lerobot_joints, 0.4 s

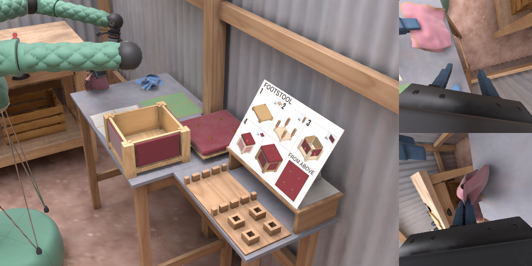R joints 88 20 -112 108 79 -23 90, 636 222 108, 0 72 -69, 2 -69 -72, 3. L joints 80 52 -89 99 -91 90 17, 766 307 138, -17 0 -99, 50 86 -9, 60. Torso joints 724. Base. Camera 44 -1941 1103, 42 74 -53, 87 -49 1
{"right_j1.pos": 88.2, "right_j2.pos": 19.9, "right_j3.pos": -112.0, "right_j4.pos": 108.1, "right_j5.pos": 79.1, "right_j6.pos": -22.9, "right_j7.pos": 90.2, "right_grip.pos": 2, "left_j1.pos": 79.7, "left_j2.pos": 51.8, "left_j3.pos": -89.0, "left_j4.pos": 99.1, "left_j5.pos": -90.7, "left_j6.pos": 90.5, "left_j7.pos": 16.5, "left_grip.pos": 54, "t1.pos": 723.6, "forward.pos": 0.0, "left.pos": 0.0, "turn_left.pos": 0.0}

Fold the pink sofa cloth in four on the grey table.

{"right_j1.pos": 87.1, "right_j2.pos": 22.0, "right_j3.pos": -113.0, "right_j4.pos": 108.8, "right_j5.pos": 77.9, "right_j6.pos": -22.8, "right_j7.pos": 89.0, "right_grip.pos": 4, "left_j1.pos": 79.7, "left_j2.pos": 51.8, "left_j3.pos": -89.0, "left_j4.pos": 99.1, "left_j5.pos": -90.7, "left_j6.pos": 90.5, "left_j7.pos": 16.5, "left_grip.pos": 54, "t1.pos": 723.6, "forward.pos": -0.2, "left.pos": 0.1, "turn_left.pos": 0.0}
